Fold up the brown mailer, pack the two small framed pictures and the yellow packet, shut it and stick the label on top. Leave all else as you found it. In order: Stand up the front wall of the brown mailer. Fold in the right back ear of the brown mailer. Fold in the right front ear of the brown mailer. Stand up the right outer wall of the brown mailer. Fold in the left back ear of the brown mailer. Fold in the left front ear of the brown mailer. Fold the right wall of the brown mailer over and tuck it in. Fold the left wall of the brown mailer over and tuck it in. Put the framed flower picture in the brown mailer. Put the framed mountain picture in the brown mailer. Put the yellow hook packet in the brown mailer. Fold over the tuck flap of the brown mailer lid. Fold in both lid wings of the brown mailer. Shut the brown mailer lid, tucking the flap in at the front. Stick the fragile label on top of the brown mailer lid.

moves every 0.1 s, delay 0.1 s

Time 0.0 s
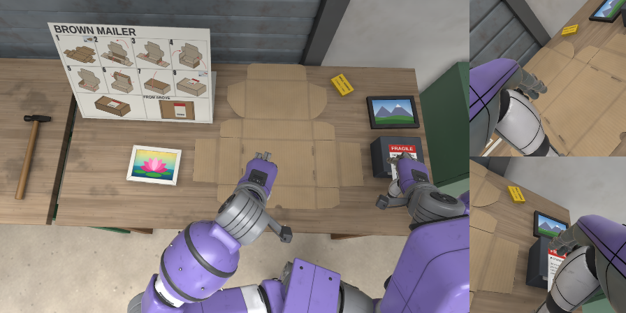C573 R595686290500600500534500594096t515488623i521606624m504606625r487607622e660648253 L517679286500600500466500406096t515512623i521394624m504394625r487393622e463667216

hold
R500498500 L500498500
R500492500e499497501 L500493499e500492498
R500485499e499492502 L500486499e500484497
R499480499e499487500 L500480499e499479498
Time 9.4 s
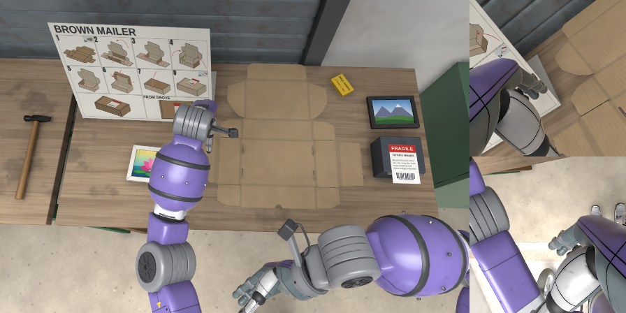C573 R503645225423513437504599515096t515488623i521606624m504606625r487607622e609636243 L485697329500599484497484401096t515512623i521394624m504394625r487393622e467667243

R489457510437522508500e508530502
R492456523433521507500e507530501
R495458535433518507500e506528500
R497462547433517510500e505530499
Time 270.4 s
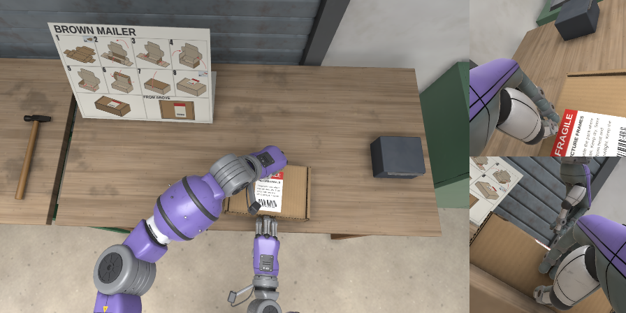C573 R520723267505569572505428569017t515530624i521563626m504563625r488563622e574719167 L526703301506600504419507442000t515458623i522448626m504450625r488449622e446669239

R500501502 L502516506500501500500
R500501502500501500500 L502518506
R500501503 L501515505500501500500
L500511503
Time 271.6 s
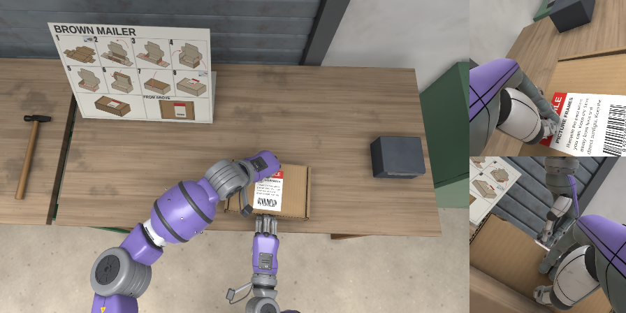C573 R520723268507569572506428569017t515530624i521563626m504561625r488563622e572718168 L522712300507600505418509443000t514456623i521448626m504451625r488449622e443674238

L496510474t502495499
Rm500504501 L496510474
L496510474
L497510474
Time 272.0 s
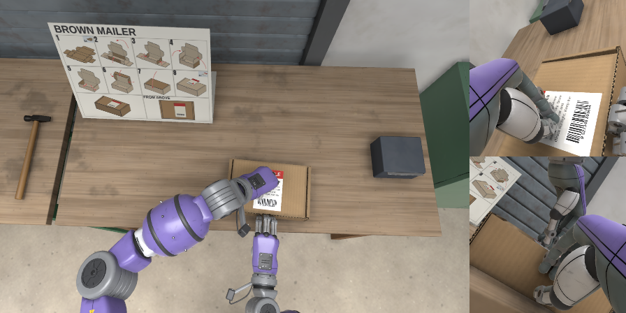C573 R520723268507569572507428569017t515530624i521563626m504562625r488563622e572719167 L521712289507600506418509443000t514456623i521448626m504451625r488449622e435677236

Rm500504501 L498510474
Rm500505501 L505510481
L513510487
L519510492
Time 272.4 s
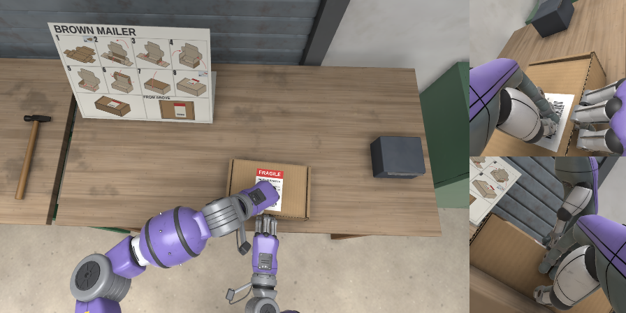C573 R520723268507569572507428569017t515530624i521563626m504563625r488563622e572719167 L522712281507600506418509443000t514456623i521449626m504451625r488449622e431679234

L520510495e516500503
L513510497
hold
L502510499
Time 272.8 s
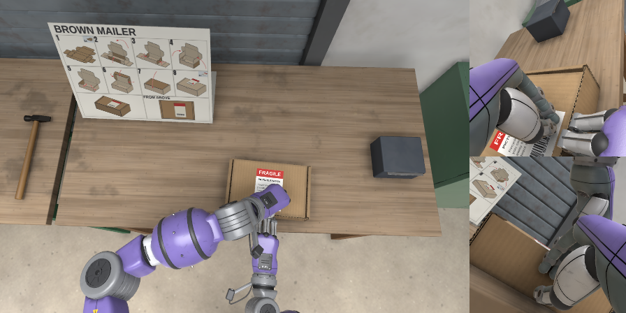C573 R520723268507569572507428569017t515530624i521563626m504563625r488563622e572719167 L528712279506600505418508443000t514456623i521449625m504451625r488449622e437678236

Rm501504501
L502509501
L502509509
Rm500504502 L503509518
L503508524t501494498
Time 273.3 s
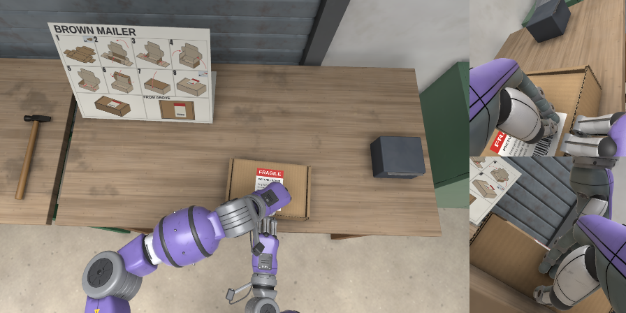C573 R520723268507569572507428569018t515530624i521563626m505565625r488563622e572719168 L529712281506600504418508444000t515457624i521449626m504451625r488449622e438678236

Rm500502501 L501508527
L500508526
Rm499501500 L500508526
L501507526
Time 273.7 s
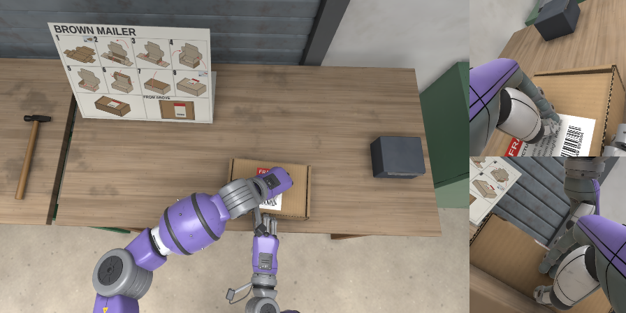C573 R520723268507569572506428569018t515530624i521563626m505565626r488563622e572719168 L530712291507600504418508444000t515456623i521448626m504452624r488449622e444676237

Rm499500500 L500507525
L498507524
L495507521
Rm500499500 L490507514
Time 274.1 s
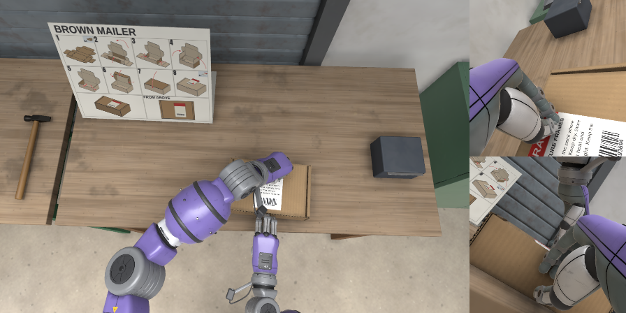C573 R520723268507569572506428569018t515530624i521563626m504565626r488563622e572719168 L530712301507600504418508444000t515456623i521448626m504452625r488449622e451673238

L486508508
L488508504
hold
hold
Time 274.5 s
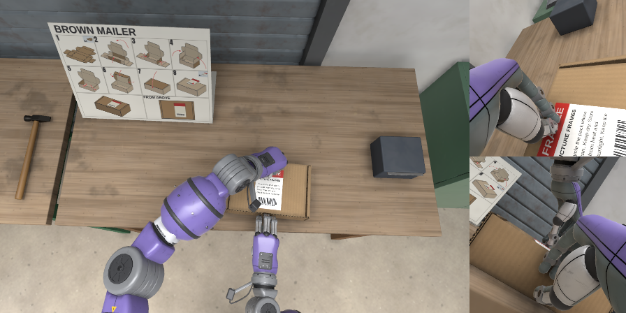C573 R520723268507569572506428569018t515530624i521563626m504564626r488563622e572719168 L527712303507600505418508444000t515456623i522448626m504451625r488449622e450673238

hold
R499497492t500495500i500505500m500505500r500506500 L497496501t501498499i499504499m500498500r500498500
R500492483499500500500t500489500i500511500m500511500r500510500 L495485500t500511501i500491501m500491501r499487501
R508486481497498500500t500485500i500515500m500515500r500511500 L488476492501498500500t500525502i501480501m499473503r499476501
R518482484494496499500t500488500r500512500 L478478483501495499500t501527502i500474500m500472501r500474500e462496500
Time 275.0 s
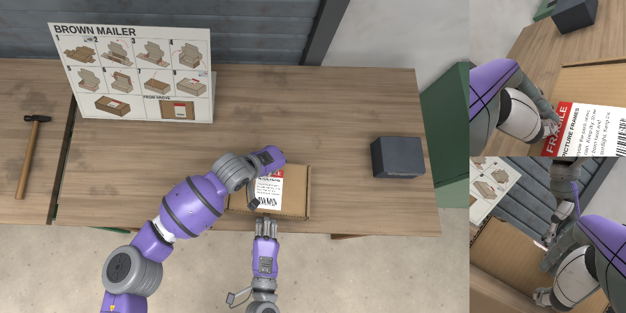C573 R520721265507570571506428569027t515526624i521568626m504568626r488568622e573719166 L526709304506600504418507443000t514458623i521447626m504448625r488446622e449671239

R530478488490493498500r500508500e544473500 L466483474502493498500t500520500m501480499r501483499
R539475492488490498500e554459500 L458486468502491497500m501492498
R543474493487489499500e554451497 L456487465502490497500i500497499
R543474493486490499500e550446493 L455488464502491497500i500499499
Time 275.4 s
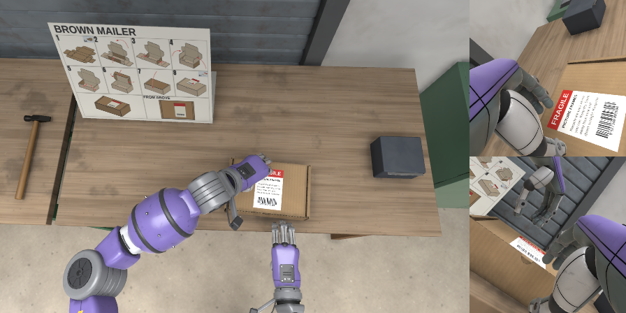C573 R532712259502578562497438578049t515515624i521579626m504580626r488580622e591708165 L513700293508599509425512435047t515484625i521422626m504421625r488421622e428671236

R543473493486490498500e544442489 L455488464502491497500t500501500
R542473494487489498500 L455488465502490498500
R543475494486490499500 L455488465501490498500
R544474494486490499500 L454487464502490497500
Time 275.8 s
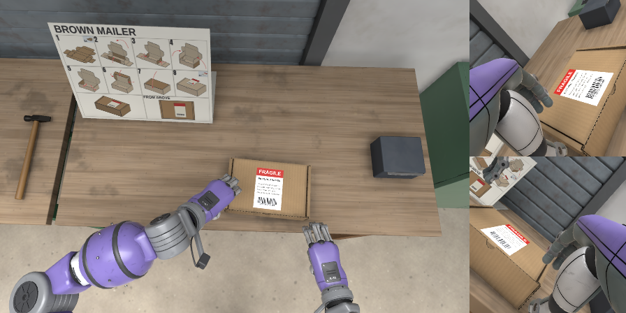C573 R551701255496589545482455587050t515514624i521579626m504580626r488580622e610684160 L493695278511598515436519426050t515486624i521421625m504421625r488420622e404671225

R543474494486490499500 L455488464502491497500
R539475494487490500500 L458489467501492498500
R523485496492494500500 L474493480500494499500
R507496499497498500500 L492498493500498500500
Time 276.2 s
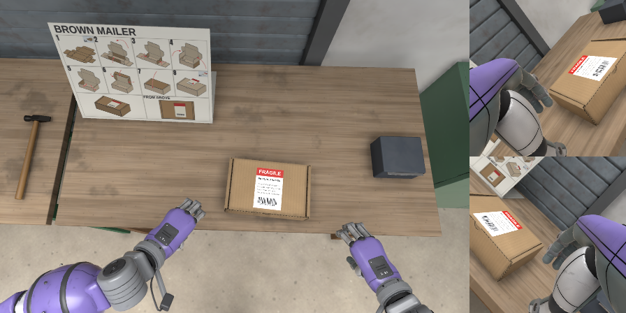C573 R570690252492596525468474591050t515514624i521579626m504580626r488580622e617667154 L474689263513597520447524418050t515486624i521421625m504421625r488420622e385664208

R501501501
hold
hold
hold
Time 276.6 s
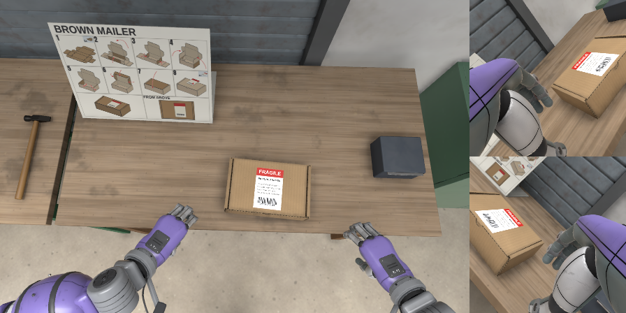C573 R572689252492597523466476591050t515514624i521579626m504580626r488580622e617666154 L472689261513597521449524418050t515486624i521421625m504421625r488420622e383663206

hold
hold
hold
hold
